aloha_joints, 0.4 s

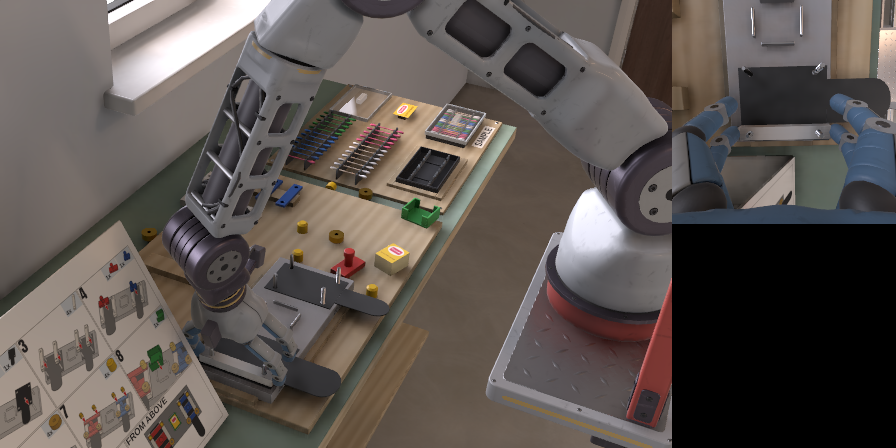R joints -33 49 111 -32 36 -119, 687 185 58, 0 -37 -93, -100 0 0, 97, tips 18 -57 147, 18 57 147, -18 60 146, -18 -60 146. Torso joints 462. Camera 245 1003 899, 30 -77 -56, -91 -40 6
[-0.573, 0.851, 1.941, -0.554, 0.635, -2.070, 0.77, 0.018, -0.057, 0.147, 0.018, 0.057, 0.147, -0.018, 0.060, 0.146, -0.018, -0.060, 0.146, 0.462]

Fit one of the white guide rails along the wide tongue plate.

[-0.573, 0.854, 1.941, -0.557, 0.632, -2.068, 0.84, 0.018, -0.062, 0.147, 0.018, 0.062, 0.147, -0.018, 0.026, 0.147, -0.018, -0.027, 0.147, 0.462]
